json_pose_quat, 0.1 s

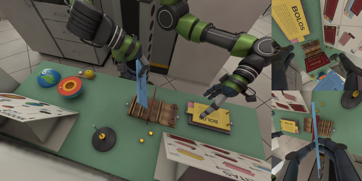R 395 277 268, -9 27 -96, 38 -88 -29, 1, tips 0 -9 144, 12 9 146, -12 9 146. L 342 545 175, 31 -31 -90, 93 -10 35, 120, tips 0 69 145, 12 -69 146, -12 -68 146. Base. Camera 684 419 653, -49 -26 -83, -45 89 -1
{"right": {"position": [0.395, 0.277, 0.268], "rotation": [0.144, -0.969, -0.199, 0.016], "gripper": 0.001, "thumb": [0.000, -0.009, 0.144], "index": [0.012, 0.009, 0.146], "middle": [-0.012, 0.009, 0.146]}, "left": {"position": [0.342, 0.545, 0.175], "rotation": [0.225, 0.740, 0.634, 0.016], "gripper": 0.120, "thumb": [0.000, 0.069, 0.145], "index": [0.012, -0.069, 0.146], "middle": [-0.012, -0.068, 0.146]}, "base": [0.000, 0.000, 0.000]}

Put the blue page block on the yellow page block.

{"right": {"position": [0.407, 0.303, 0.290], "rotation": [0.201, -0.945, -0.244, 0.081], "thumb": [0.000, 0.011, 0.134], "index": [0.012, -0.008, 0.138], "middle": [-0.012, -0.008, 0.138]}, "left": {"position": [0.361, 0.509, 0.207], "rotation": [0.301, 0.758, 0.579, 0.020], "index": [0.012, -0.068, 0.146], "middle": [-0.012, -0.067, 0.147]}}
